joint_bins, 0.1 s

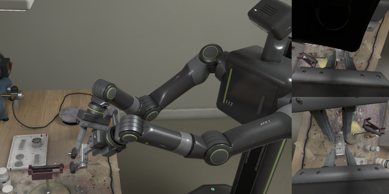R joints 51 16 82 25 -99 109, 712 -212 123, 49 19 -85, 87 -12 48, 29. L joints 70 -14 46 26 -75 -77, 711 -162 136, 33 -60 -73, -87 12 -49, 25. Torso joints 597. Camera 1089 580 858, -53 -67 -51, -81 58 8

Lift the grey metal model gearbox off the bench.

128 128 128 128 128 128 0 130 127 121 129 133 127 58 128
